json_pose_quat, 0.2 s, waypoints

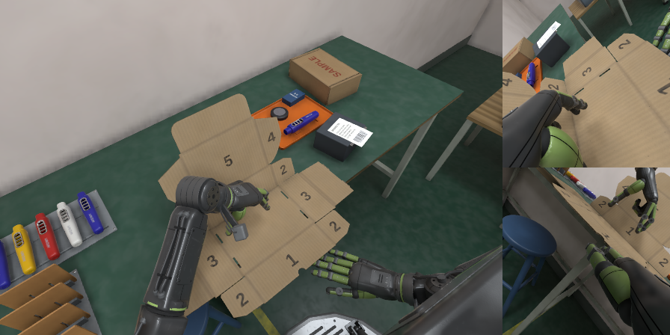R 208 -59 684, 28 19 -94, 77 54 34, 29, tips 55 104 74, 27 143 97, 5 154 102, -17 142 101, -39 123 85. L 448 80 809, 4 1 -100, -18 98 1, 96, tips 15 12 123, 24 -106 124, 6 -106 125, -10 -40 66, -22 -39 59. Base. Camera 117 237 1445, 56 -30 -77, -50 -87 -3
{"right": {"position": [0.208, -0.059, 0.684], "rotation": [0.084, 0.453, 0.874, 0.152], "gripper": 0.029, "thumb": [0.055, 0.104, 0.074], "index": [0.027, 0.143, 0.097], "middle": [0.005, 0.154, 0.102], "ring": [-0.017, 0.142, 0.101], "little": [-0.039, 0.123, 0.085]}, "left": {"position": [0.448, 0.080, 0.809], "rotation": [0.020, -0.088, 0.996, 0.005], "gripper": 0.096, "thumb": [0.015, 0.012, 0.123], "index": [0.024, -0.106, 0.124], "middle": [0.006, -0.106, 0.125], "ring": [-0.010, -0.040, 0.066], "little": [-0.022, -0.039, 0.059]}, "base": [0.000, 0.000, 0.000]}

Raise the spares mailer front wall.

{"right": {"position": [0.209, -0.059, 0.684], "rotation": [0.084, 0.455, 0.873, 0.152], "gripper": 0.030, "index": [0.026, 0.143, 0.097], "ring": [-0.018, 0.145, 0.097], "little": [-0.040, 0.123, 0.085]}, "left": {"position": [0.449, 0.075, 0.770], "rotation": [0.020, -0.087, 0.996, 0.001], "thumb": [0.015, 0.012, 0.122], "middle": [0.007, -0.106, 0.125], "little": [-0.021, -0.039, 0.059]}}
